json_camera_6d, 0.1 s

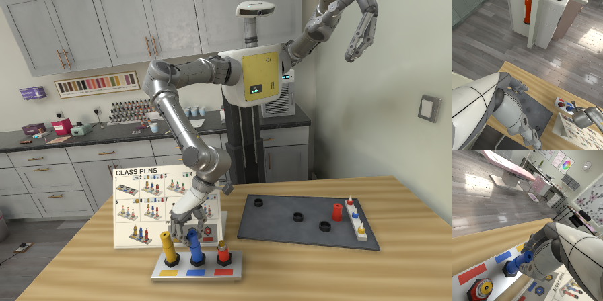R -97 251 657, 12 91 40, -89 28 -36, 18, tips 16 33 134, 27 67 136, 6 66 135, -11 47 60. L 251 -266 542, -58 69 44, -59 -73 36, 104, tips 9 10 133, 25 -112 135, 6 -113 135, -11 -113 131. Base. Camera 593, -12 -91 -40
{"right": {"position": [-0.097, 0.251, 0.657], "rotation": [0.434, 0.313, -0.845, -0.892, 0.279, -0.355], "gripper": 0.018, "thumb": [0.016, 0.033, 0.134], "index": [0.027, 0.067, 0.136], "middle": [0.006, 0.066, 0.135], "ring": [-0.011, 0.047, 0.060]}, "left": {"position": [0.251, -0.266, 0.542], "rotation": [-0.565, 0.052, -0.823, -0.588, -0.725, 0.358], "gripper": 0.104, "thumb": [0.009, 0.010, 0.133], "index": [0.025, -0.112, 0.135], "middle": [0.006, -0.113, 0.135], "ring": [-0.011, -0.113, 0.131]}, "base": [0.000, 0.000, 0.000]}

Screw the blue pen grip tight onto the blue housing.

{"right": {"position": [-0.097, 0.252, 0.656], "rotation": [0.256, 0.361, -0.897, -0.959, 0.215, -0.187], "gripper": 0.003, "thumb": [0.019, 0.070, 0.118], "index": [0.022, 0.046, 0.127], "middle": [0.006, 0.051, 0.128], "ring": [-0.011, 0.047, 0.060]}, "left": {"position": [0.250, -0.266, 0.542], "rotation": [-0.565, 0.052, -0.823, -0.588, -0.725, 0.358], "gripper": 0.104, "thumb": [0.009, 0.010, 0.133], "index": [0.025, -0.112, 0.135], "middle": [0.006, -0.113, 0.135], "ring": [-0.011, -0.113, 0.131]}, "base": [0.000, 0.000, 0.000]}
